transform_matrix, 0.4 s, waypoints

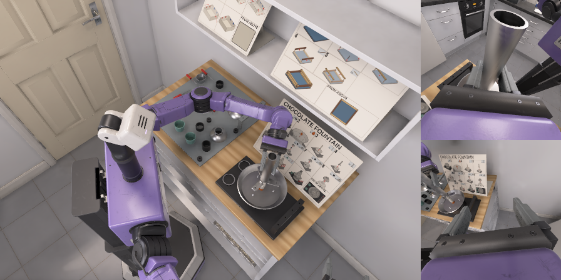R 608 -435 389, 55 65 -53, 77 -64 0, 94. L 530 -27 277, -44 -79 -42, -87 49 1, 37. Base. Camera 200 -490 1325, 12 52 -85, 98 -22 0
right matrix: 0.340 0.766 0.546 0.608 0.406 -0.643 0.649 -0.435 0.849 0.001 -0.529 0.389; gripper: 0.094
left matrix: -0.200 -0.873 -0.444 0.530 -0.368 0.487 -0.792 -0.027 0.908 0.005 -0.419 0.277; gripper: 0.037
base: 0.000 0.000 0.000

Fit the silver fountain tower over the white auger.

right matrix: 0.339 0.766 0.546 0.608 0.406 -0.643 0.649 -0.435 0.849 0.001 -0.529 0.389
left matrix: -0.200 -0.873 -0.444 0.530 -0.369 0.487 -0.792 -0.026 0.908 0.006 -0.420 0.223; gripper: 0.001
